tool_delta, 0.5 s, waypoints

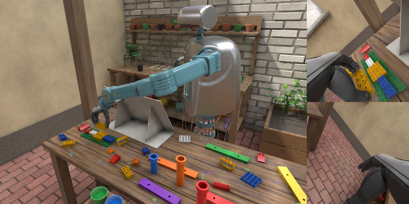R 247 439 1758, -1 100 0, -96 0 27, 96, tips 15 -12 123, 21 106 124, 4 106 125. L -286 523 927, 0 100 0, 87 0 -49, 57, tips 15 -11 125, 24 -83 125, 7 -83 125. Base. Camera 654, -1 40 92, 100 2 0

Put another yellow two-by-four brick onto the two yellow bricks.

R500499500t500500500 L500501499500500500485t504459489i498523496m499521495 B536482470
